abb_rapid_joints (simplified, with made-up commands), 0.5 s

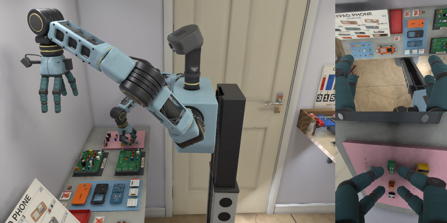R joints 85 57 -115 105 74 -85 47, 397 -337 28, -16 -35 -92, 98 7 -20, 20, tips 19 -18 131, 19 18 131, -19 18 131, -19 -18 131. L joints 153 34 -130 63 -47 115 -70, 455 296 534, 0 0 -100, 0 -100 0, 112, tips 19 66 131, 19 -66 131, -19 -66 131, -19 66 131. Torso joints 775. Base. Camera 103 998 813, 4 -91 -41, -100 -5 0
T_ROB_R: MoveAbsJ [85.4,56.7,-115.1,104.9,73.7,-85.0,46.7], v10, fine, tool0;
T_ROB_R: g_MoveTo 19.8;
T_ROB_R: Set_thumb [18.6,-18.3,130.9];
T_ROB_R: Set_index [18.6,17.7,130.7];
T_ROB_R: Set_middle [-18.6,17.8,130.6];
T_ROB_R: Set_ring [-18.6,-18.1,131.3];
T_ROB_L: MoveAbsJ [153.4,33.7,-129.6,62.5,-46.9,115.3,-69.6], v10, fine, tool0;
T_ROB_L: g_MoveTo 111.7;
T_ROB_L: Set_thumb [18.6,66.1,131.0];
T_ROB_L: Set_index [18.6,-66.1,131.0];
T_ROB_L: Set_middle [-18.6,-66.1,131.0];
T_ROB_L: Set_ring [-18.6,66.1,131.0];
Set_torso [775.4];
Set_base [0.0,0.0,0.0];

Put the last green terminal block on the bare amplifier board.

T_ROB_R: MoveAbsJ [85.1,56.2,-115.3,104.4,73.4,-84.8,46.9], v10, fine, tool0;
T_ROB_R: g_MoveTo 11.7;
T_ROB_R: Set_thumb [18.5,-13.3,130.9];
T_ROB_R: Set_index [18.6,13.7,130.6];
T_ROB_R: Set_middle [-18.6,13.8,130.6];
T_ROB_R: Set_ring [-18.6,-12.1,130.3];
Set_base [-0.1,0.1,0.0];
